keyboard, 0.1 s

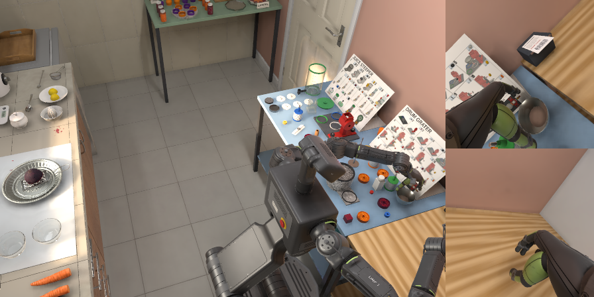R 886 1348 640, 20 97 10, 87 -13 -48, 36, tips 15 21 125, 23 72 125, 6 72 125, -10 40 67, -21 39 60. L 926 1475 1148, -1 100 -1, -99 -1 -12, 96, tips 15 12 123, 23 -104 125, 6 -105 125, -10 -40 66, -21 -39 60. Base. Camera 1569, 0 72 69, 100 0 0

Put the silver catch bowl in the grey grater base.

L> f11 s1
